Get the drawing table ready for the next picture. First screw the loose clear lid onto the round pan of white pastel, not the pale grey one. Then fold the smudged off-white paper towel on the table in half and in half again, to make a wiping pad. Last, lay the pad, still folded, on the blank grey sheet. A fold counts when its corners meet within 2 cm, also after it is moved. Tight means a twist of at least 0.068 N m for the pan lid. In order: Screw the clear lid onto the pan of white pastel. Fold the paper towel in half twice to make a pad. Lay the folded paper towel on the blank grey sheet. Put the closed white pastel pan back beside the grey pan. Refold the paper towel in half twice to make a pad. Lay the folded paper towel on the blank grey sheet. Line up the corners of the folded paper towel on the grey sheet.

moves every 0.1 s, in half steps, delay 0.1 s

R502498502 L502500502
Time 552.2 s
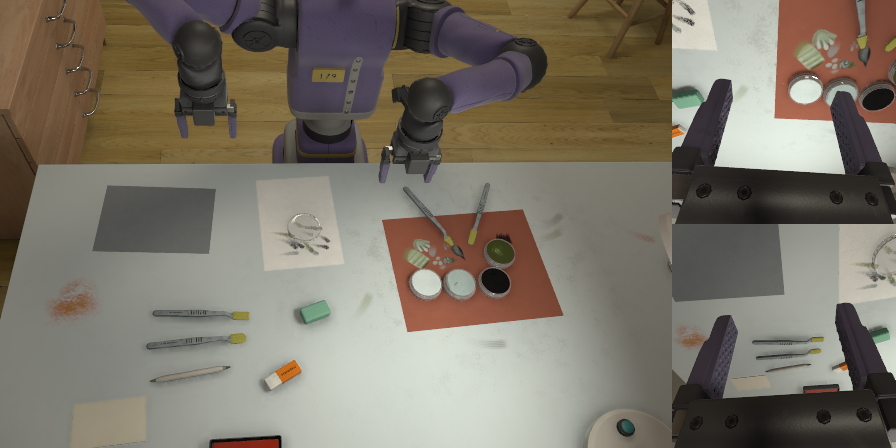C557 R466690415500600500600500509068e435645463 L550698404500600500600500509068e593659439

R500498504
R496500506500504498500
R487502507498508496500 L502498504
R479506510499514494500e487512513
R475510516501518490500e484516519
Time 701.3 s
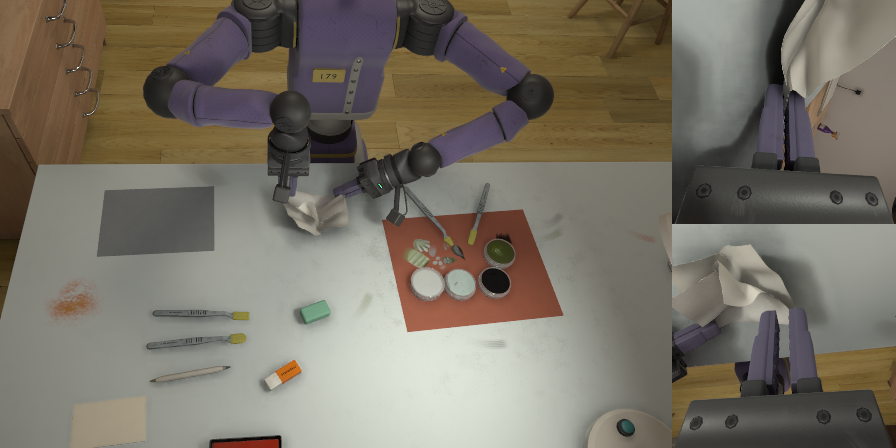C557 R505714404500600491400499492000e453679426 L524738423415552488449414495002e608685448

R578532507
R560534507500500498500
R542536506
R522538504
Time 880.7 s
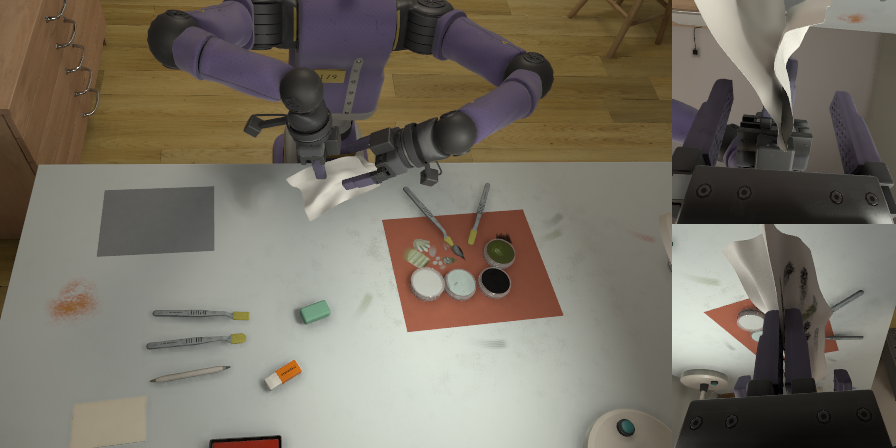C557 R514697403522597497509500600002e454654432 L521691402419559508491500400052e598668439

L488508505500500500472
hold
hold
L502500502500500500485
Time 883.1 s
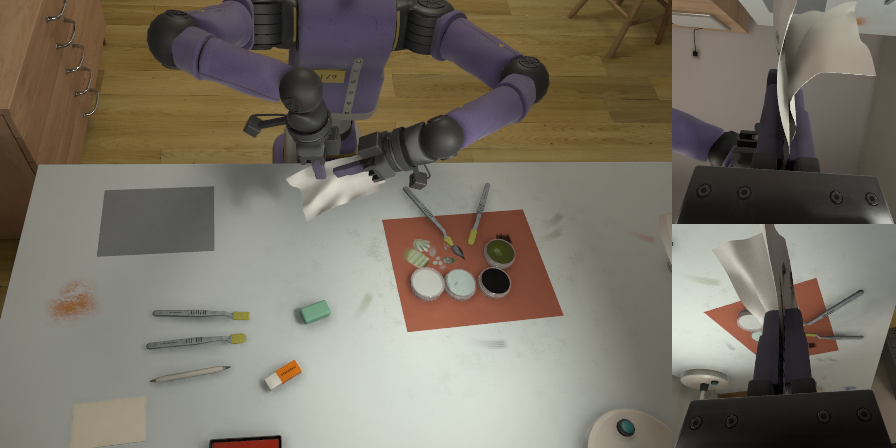C557 R514697403523597498509500600007e454654432 L519693403420559508491500400002e598668439

hold
R500498504500500496522 L500498504500500502500
R498496504499500492500
R498496502497500486512 L496502504499500508500
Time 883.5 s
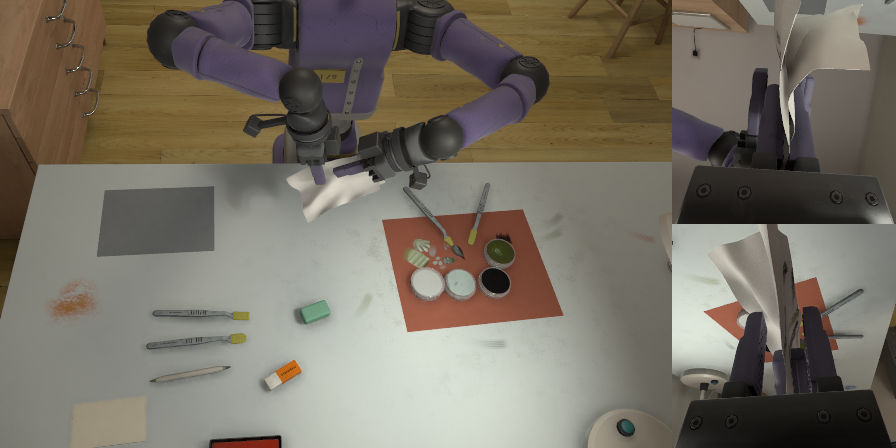C557 R514696403525597498509500600039e453654432 L520692403419558508491500400002e598668439

R500498502498500480500 L494506503501500516500
R502504502498500480496 L494508503502498522500
R506510503500500482500 L494508501502498522500
R506510503499500486500 L494506501501500516500
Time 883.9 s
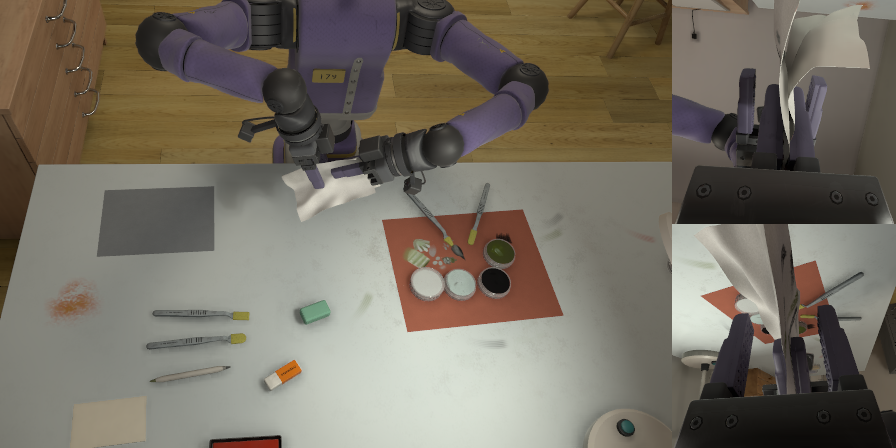C557 R514697403538592496509501600040e448658434 L518694403412547508491500400002e600675439

L498502504501500508500
L500500504
hold
hold
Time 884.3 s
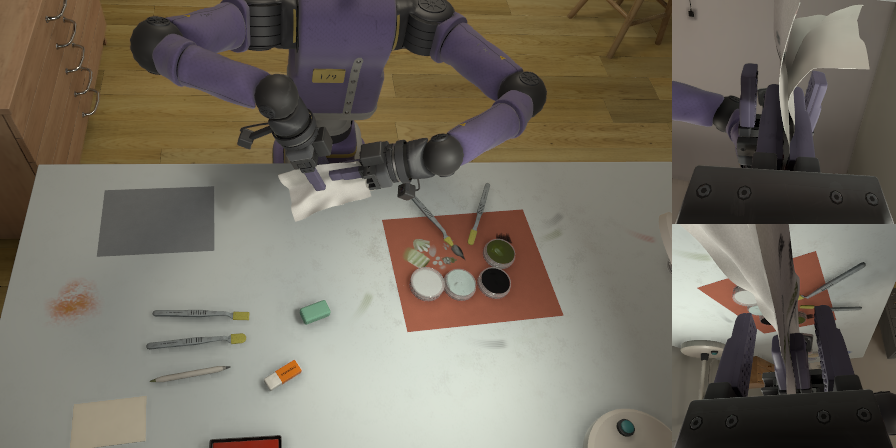C557 R515698403542591496509500600040e447659434 L518695403410542508491500400002e600677439

hold
hold
R500500502500500500478
hold
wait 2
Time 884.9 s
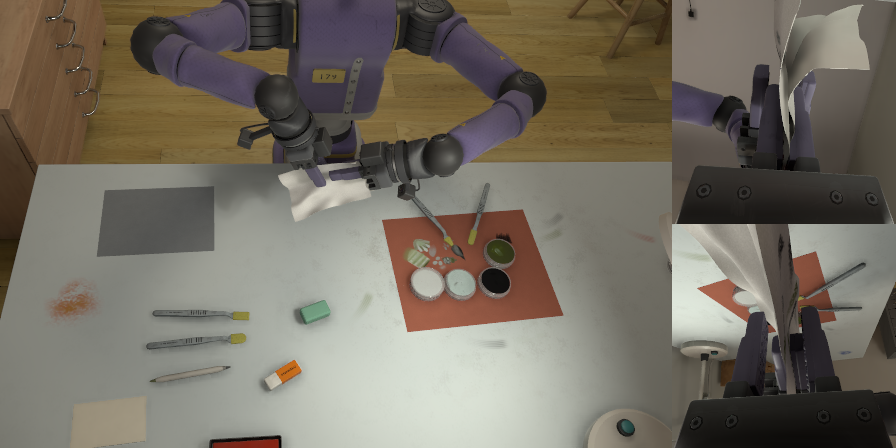C557 R514698403542591496509500600018e447659434 L518695403410542508491500400002e600677439

R502498504500500500482
hold
hold
hold
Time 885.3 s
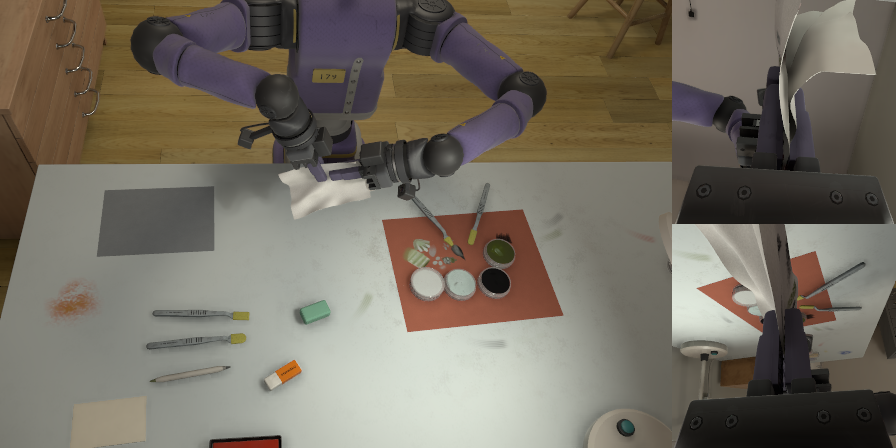C557 R515698403542591496509500600002e447659434 L518695403410542508491500400002e600677439

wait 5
Re504496498
R500498504
hold
hold
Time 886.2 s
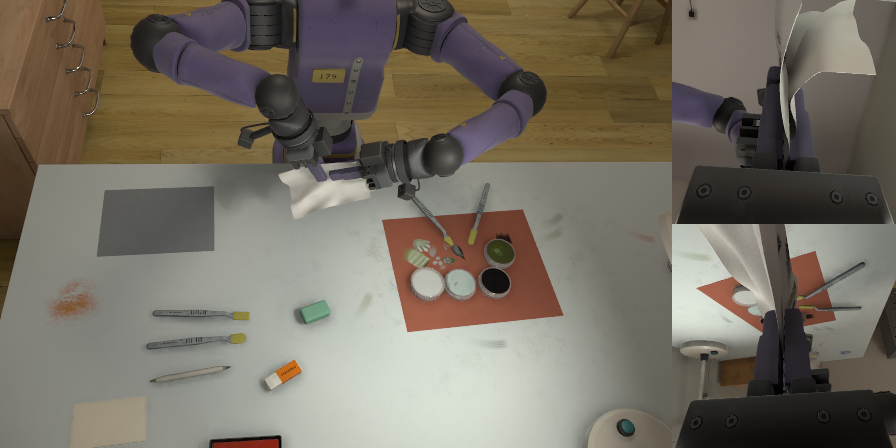C557 R515698403542591496509500600002e447659435 L518695403410542508491500400002e600676439

L500500502498500500506
hold
L502502502500500500500
L506512503
L510522503500500500497
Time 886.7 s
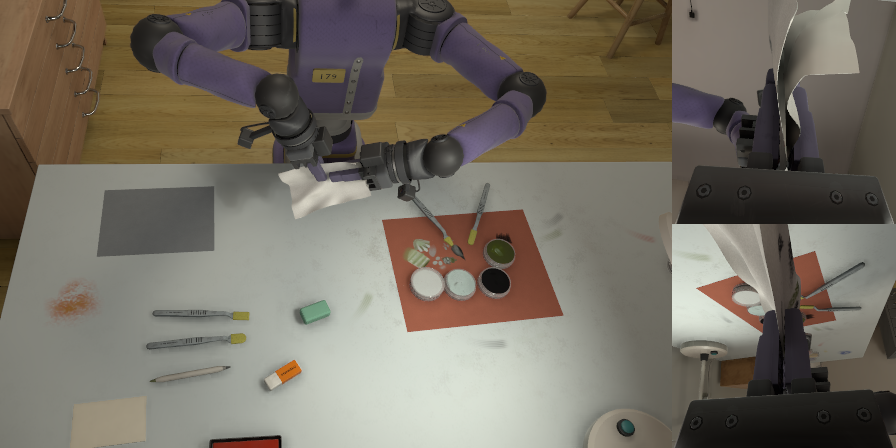C557 R515698403542591496509500600002e447659435 L518696403410542508491500400006e600677439

L514528503
L514530501500500500506
L518538502
L516536501
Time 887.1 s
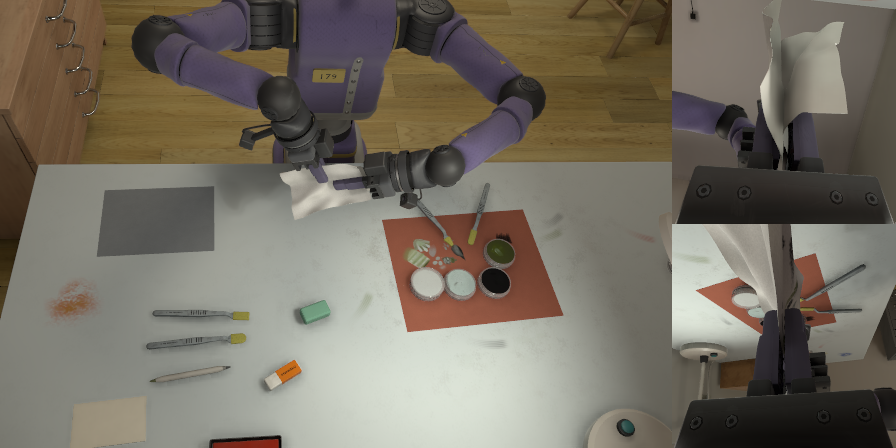C557 R515698403542591496509500600002e447659435 L521703402409542508491500400006e602681441

L512528501500500498497
L510524501
hold
L502506502496502500504
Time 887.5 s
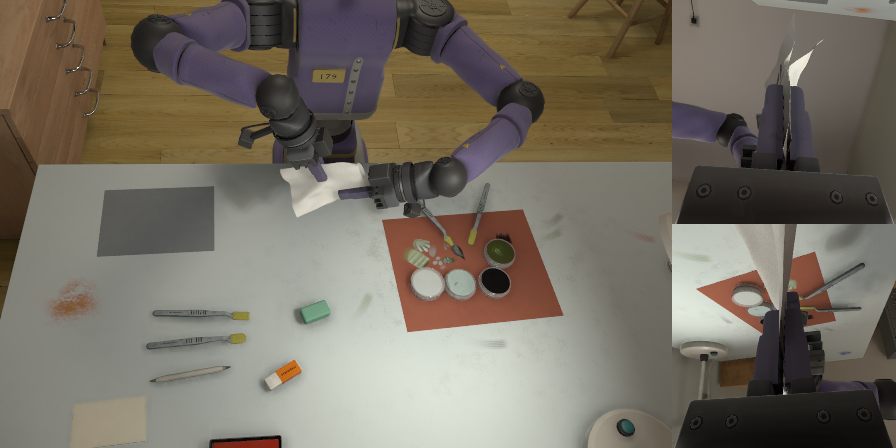C557 R515699403542591496509500600002e447659434 L523708402410542508491500400002e602684441

L500502496472512502500
L499500488446524503500
L497496484435530504500
L495494486435530506500
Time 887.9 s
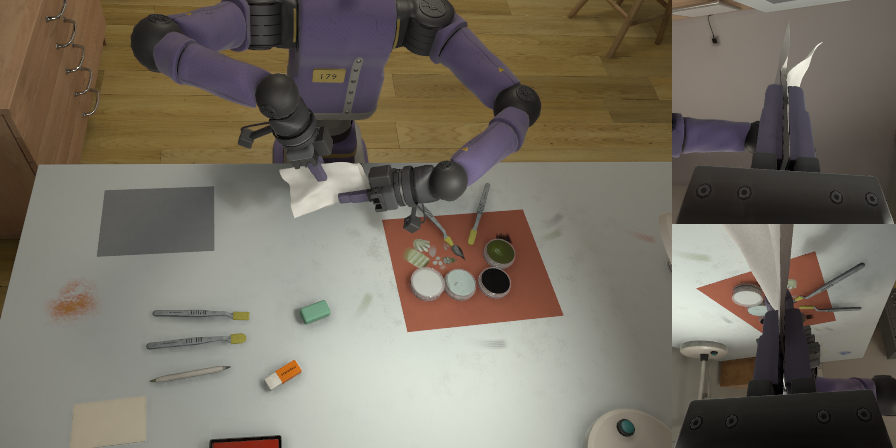C557 R515698403542591496509500600002e447659435 L523708399410542508476466409002e600686440

L495492488435530506500
L495490488435530504500
L495488488435530504500
L493488489435530506500
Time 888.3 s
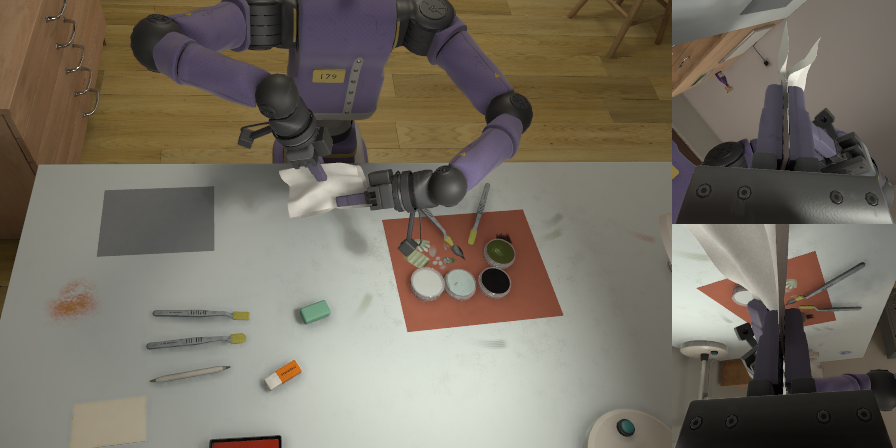C557 R515698403542591496509500600002e447659435 L521706396410543509460427444002e597688438

L493486491435530506500
L495486494439528507500
L496490498461516505500
hold
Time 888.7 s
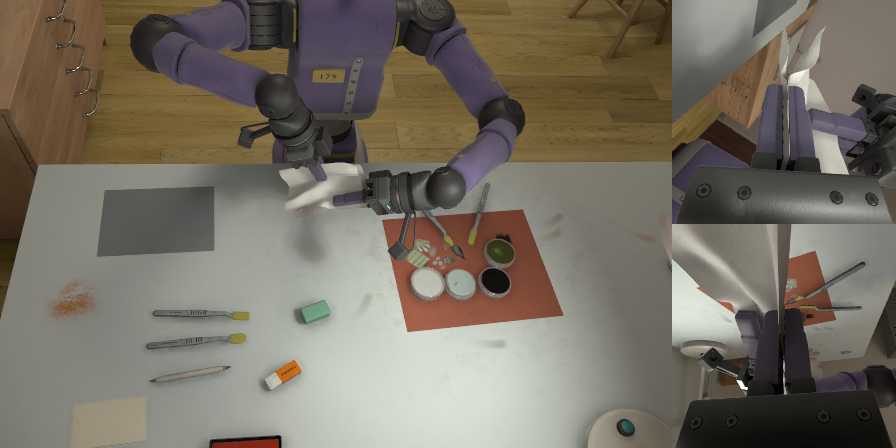C557 R515698403542591496509500600002e447659435 L520704394410542508457411486002e595690437

hold
L502500502500500500500
hold
L500498504
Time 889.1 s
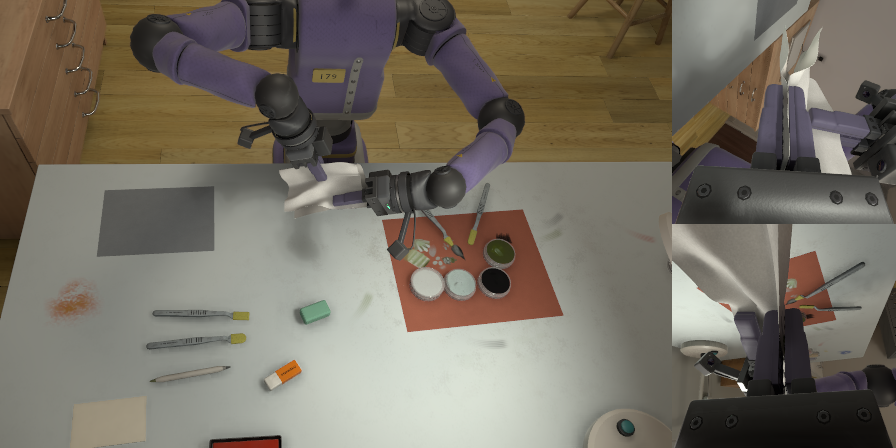C557 R515698403542591496509500600002e447659435 L520704394410542508457411487002e595690437

hold
hold
hold
L503504506528488498500
L507510511555474495500
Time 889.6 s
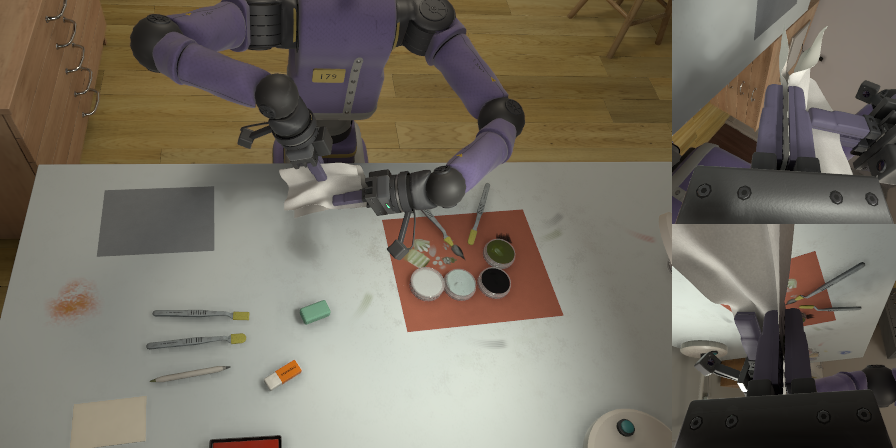C557 R515698403542591496509500600002e447659435 L520704394410542508457413477002e595690437

L507510515563470493500
L507510515563470495500
L507508517563472495500
L506508519563472493500e508488503
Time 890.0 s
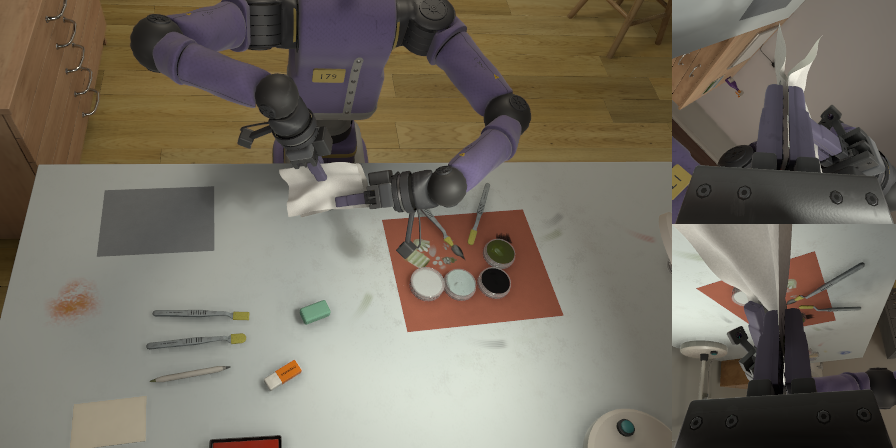C557 R515698403542591496509500600002e447659435 L522707397410542508465438430002e598688439

L504506518563470493500e510484505
L504504520563470495500e510486505
L504502520563472495500
L504500520563472493500
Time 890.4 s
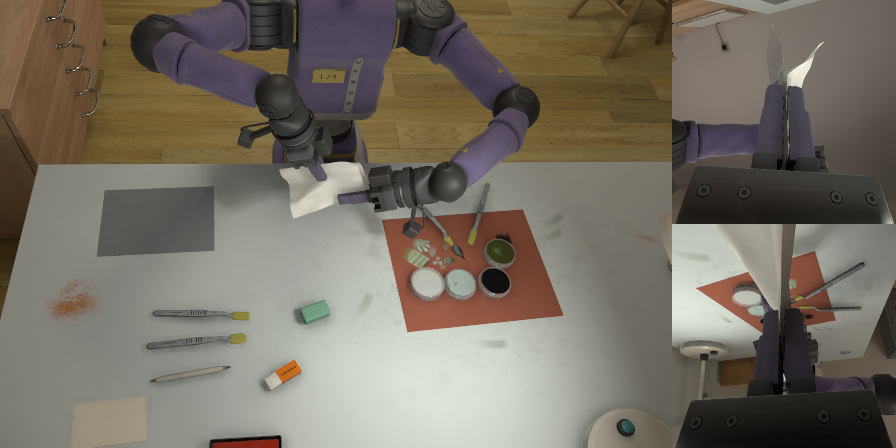C557 R515698403542591496509500600002e447659435 L523708401410542508482481403002e601685441

L502500520563472493500
L500498520563470495500
L500496522563470495500
L500494522563472493500
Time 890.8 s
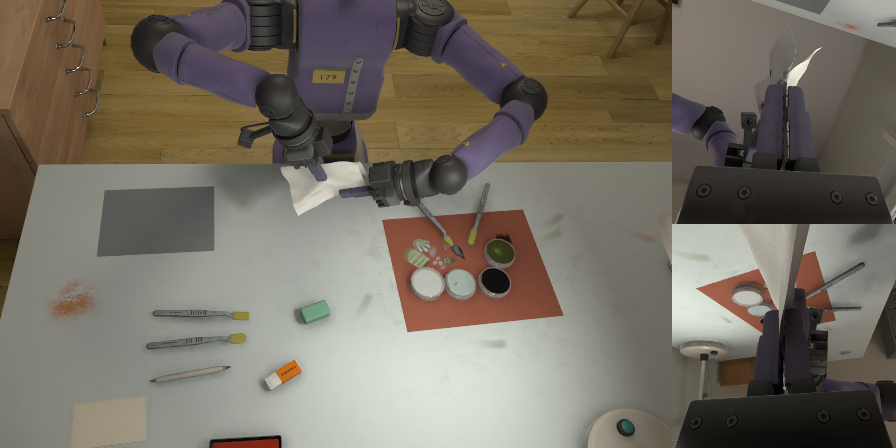C557 R515698403542591496509500600002e447659435 L523708405410542508505529404002e604681443

L498492520563472493500
L496492518563470495500
L496490518563470495500
L499490516555476495500
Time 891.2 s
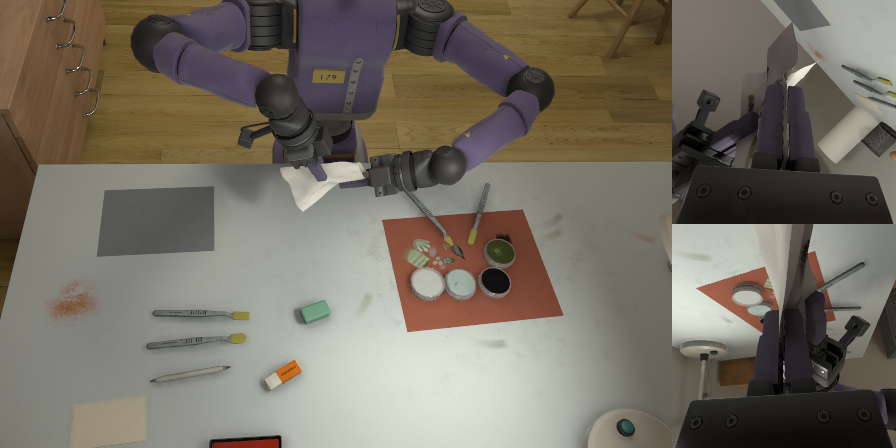C557 R515698403542591496509500600002e447659435 L523706408410542508527569433002e605676444

L499496506512496499500
L500504496468516503500
L503508490448524504500
L503506488443526505500
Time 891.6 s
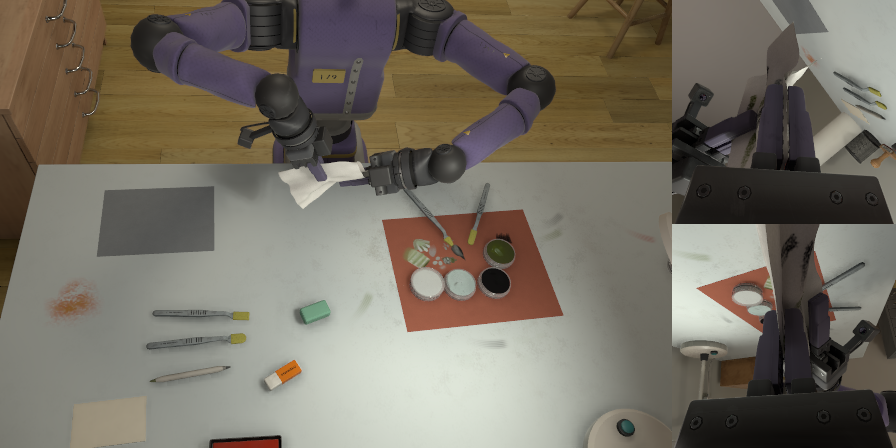C557 R515698403542591496509500600002e447659435 L523707408410543508522561423002e605678444

L501504488443526505500
L501504488445526505500
L499502488445526505500
L499502488443526505500
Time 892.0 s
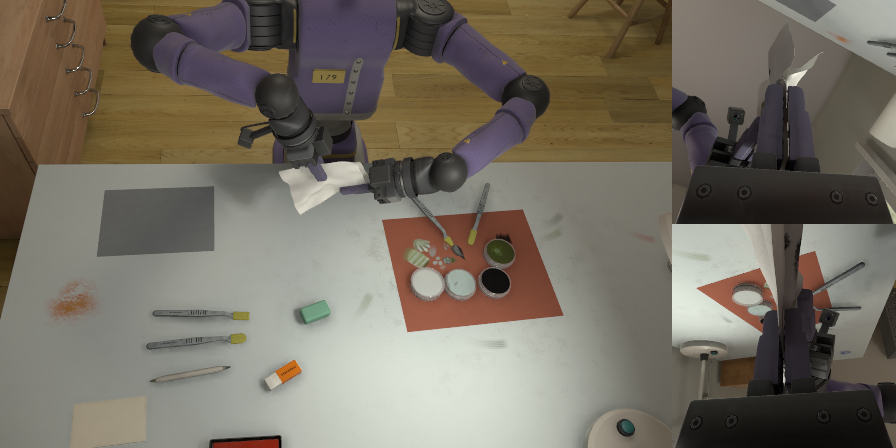C557 R515698403542591496509500600002e447659435 L523708404410542509501523403002e603682442

L499500486443524505500
L499498488449522504500
L499498494470514501500
hold
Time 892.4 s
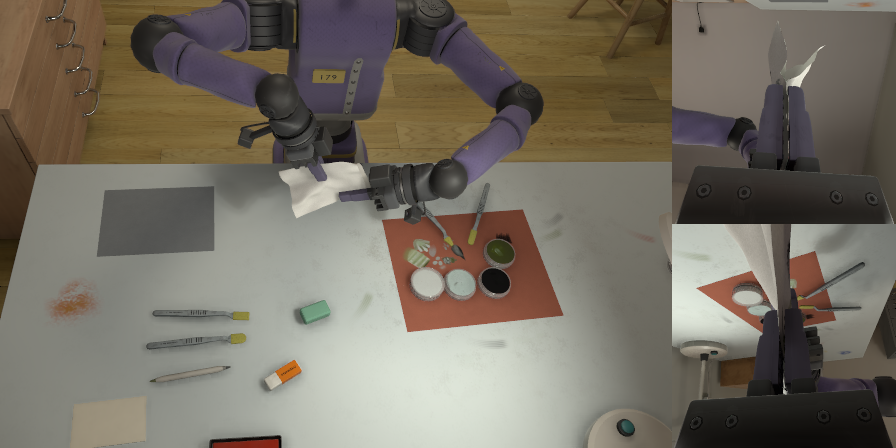C557 R515698403542591496509500600002e447659435 L523708401410543508485488402002e602685441

hold
L500498504500500500500
hold
L500500502500500500512
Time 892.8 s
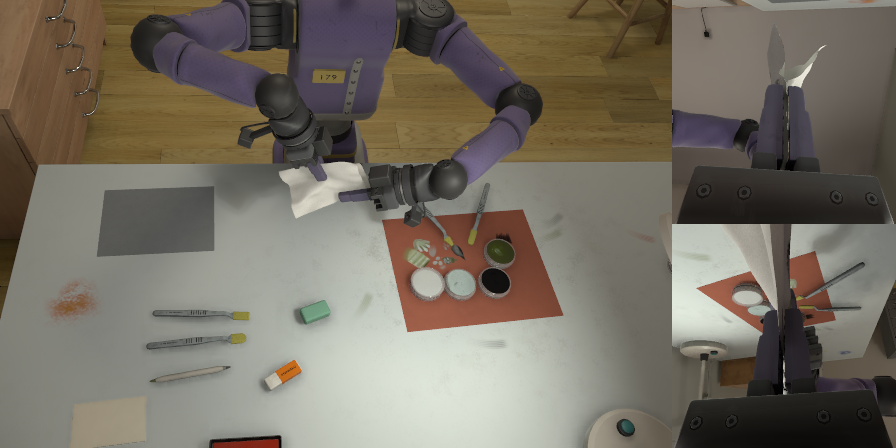C557 R515698403542591496509500600002e447659435 L523708401410543508485487402002e602685441

L500498502504498500500
L506496503508496501535
L526490502508494499500
L546484500510494499532
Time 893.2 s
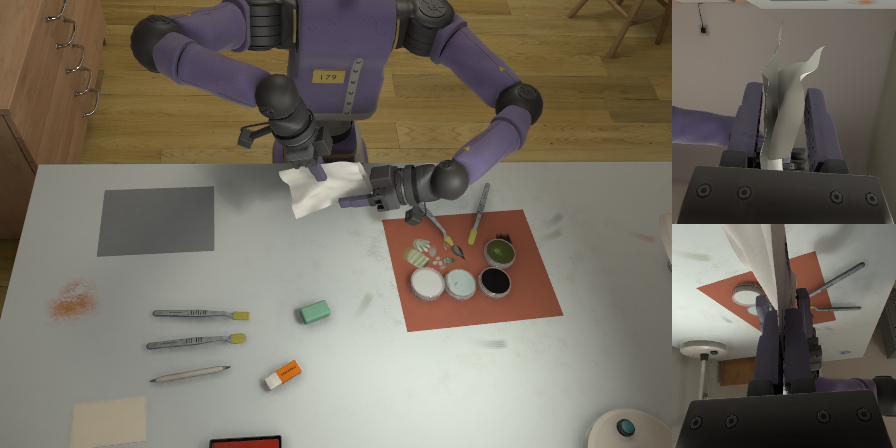C557 R514698403542591496509500600002e447659435 L525707401410542508488492401040e603684442

L562478499512496499500
L570474498512496499514
L568474500
L558476503
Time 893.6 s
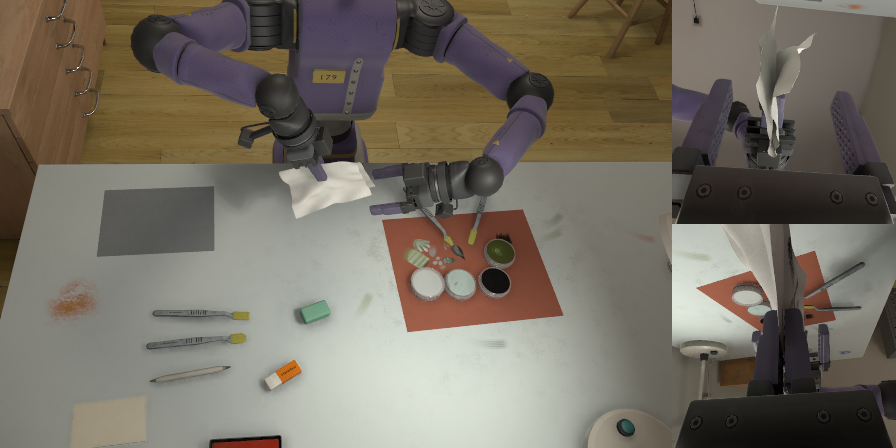C557 R515698403542591496509500600002e447659435 L540702400410542508491500400068e608682447

L532486505500500500500
L510494503
L500498502
hold
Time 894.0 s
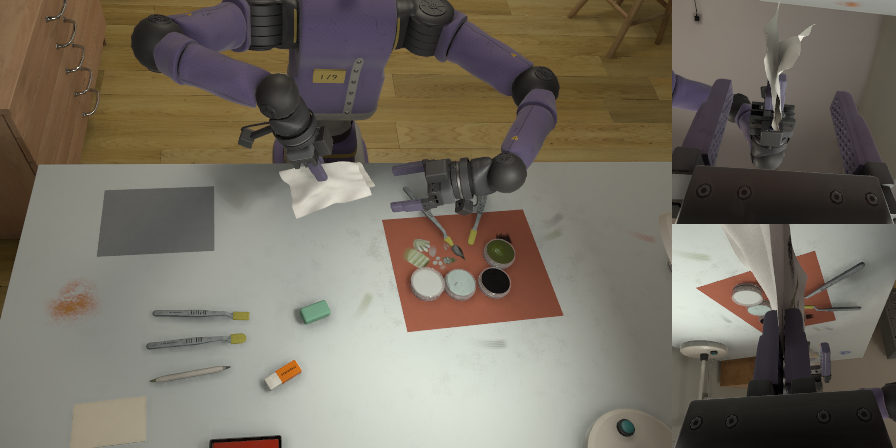C557 R515698403542591496509500600002e447659435 L545700400410542508491500400068e610681449

hold
hold
L496514498472514502482
L493528491443526505460
L481528486433532506461
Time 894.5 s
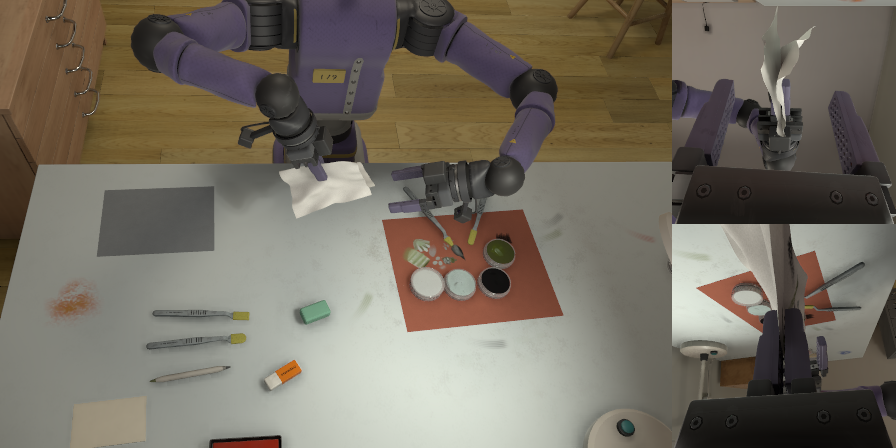C557 R515698403542591496509500600002e447659435 L544704399410542508481479404051e608684448

L465522483429532506467
L449520488437528505500
L436522495449522504500
L434522502472512504500
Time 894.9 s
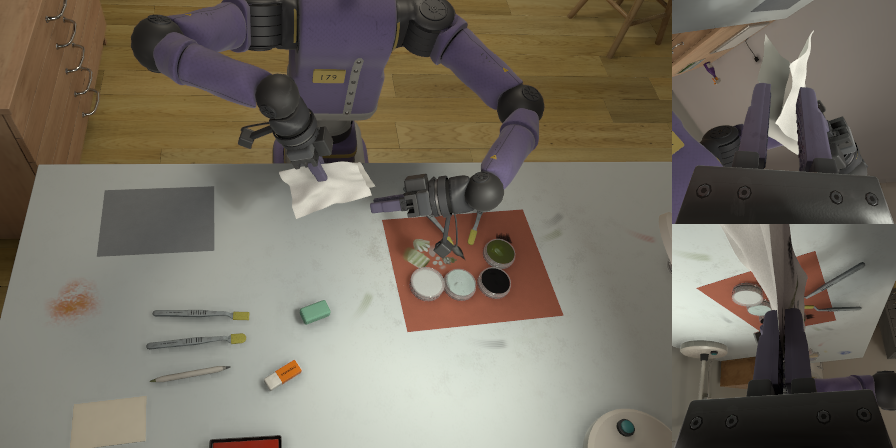C557 R515698403542591496509500600002e447659435 L533709396410542508464438430018e602689442

L441520509490504501500
L460506517
L482492521
L494486520
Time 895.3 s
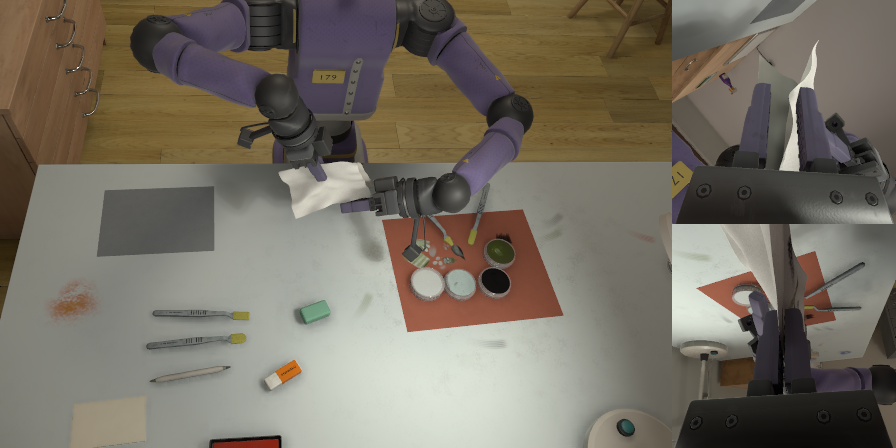C557 R515698403542591496509500600002e447659435 L524711398410542508463434434018e600690440

L496486518
hold
hold
hold
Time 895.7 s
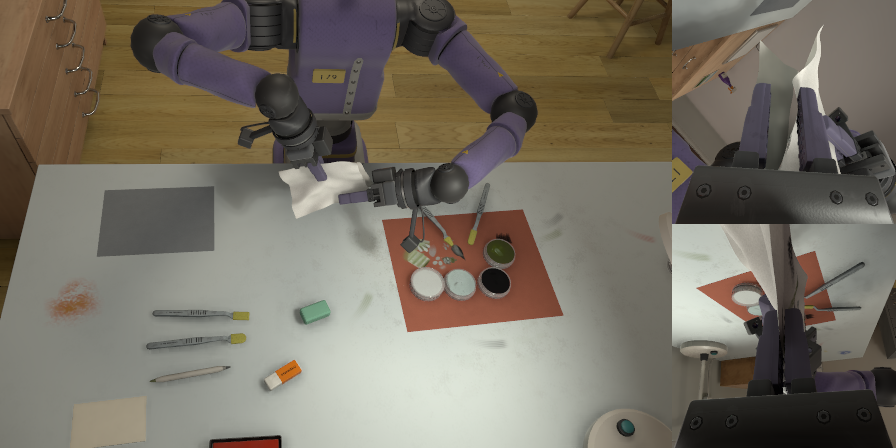C557 R515698403542591496509500600002e447659435 L524709400410542508463435434018e601689441

L498496502504498500490e496492496
L498496502508496499482
L500498502508496499500
L500498504508496499500
